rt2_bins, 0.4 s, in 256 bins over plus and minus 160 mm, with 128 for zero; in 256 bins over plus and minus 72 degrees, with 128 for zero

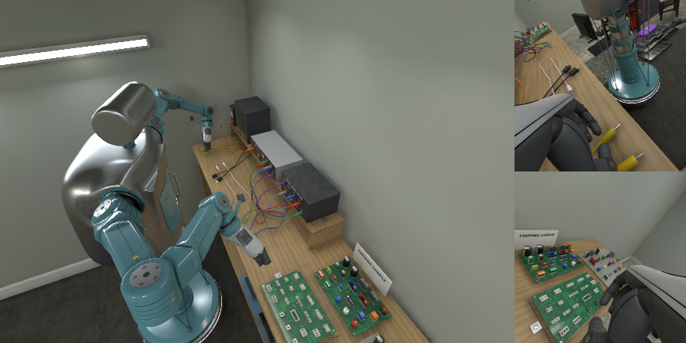R 436 -300 1022, 17 12 -98, 58 -82 0, 11, tips 17 28 106, 18 66 108, 7 43 74. L 233 613 854, -25 18 -95, -21 95 24, 8, tips 18 -31 106, 18 -63 107, 6 -43 74. Base. Camera 397 -780 1743, 8 78 -62, 99 -14 -4

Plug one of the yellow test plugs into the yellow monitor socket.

0 128 128 128 128 128 128 224 128 128 128 128 128 128 128 128 128 128 128 124 125 128 127 235 128 128 128 128 128 128 128 128 128 128 128 128
